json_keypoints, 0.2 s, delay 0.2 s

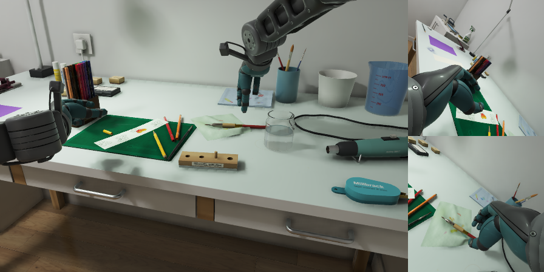R 686 -234 81, -2 6 -100, 97 24 0, 30, tips 15 25 124, 24 70 126, 6 69 125, -10 40 66. L 474 75 109, 91 -31 -26, -32 -95 1, 30, tips 15 -24 124, 24 -70 125, 6 -69 125, -10 -40 67. Base. Camera -123 -373 372, 86 27 -43, 29 -96 0
{"right": {"points": [687.4, -240.9, 200.5, 661.4, -240.2, 80.8, 709.6, -228.2, 80.7], "thumb": [15.0, 24.7, 124.1], "index": [23.8, 69.6, 125.6], "middle": [6.2, 69.1, 125.0], "ring": [-9.9, 40.2, 66.1]}, "left": {"points": [364.4, 112.9, 140.6, 465.6, 51.2, 109.1, 482.0, 99.0, 108.8], "thumb": [15.4, -24.0, 124.3], "index": [23.5, -69.6, 125.3], "middle": [6.1, -69.4, 125.2], "ring": [-10.1, -40.2, 66.5]}, "base": [0.0, 0.0, 0.000]}

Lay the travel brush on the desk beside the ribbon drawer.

{"right": {"points": [672.9, -232.6, 232.2, 646.6, -231.8, 112.5, 694.6, -219.7, 112.3], "thumb": [15.2, 24.7, 124.2], "index": [23.8, 69.6, 125.7], "middle": [6.2, 69.2, 124.9], "ring": [-9.9, 40.2, 66.2]}, "left": {"points": [364.2, 112.9, 140.6, 465.4, 51.2, 109.2, 481.9, 99.2, 108.8], "thumb": [15.3, -23.7, 124.5], "middle": [6.1, -69.2, 125.1], "ring": [-10.1, -40.4, 66.0]}, "base": [0.0, -0.1, 0.000]}
